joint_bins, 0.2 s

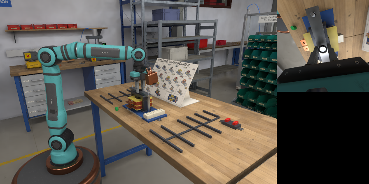R joints 53 -2 97 0 86 51, 404 -462 132, 0 0 -100, 97 -25 -1, 30. Base. Camera -443 -1233 495, 70 65 -31, 67 -74 -3

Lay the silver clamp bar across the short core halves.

129 128 129 128 128 127 45 128 128 128
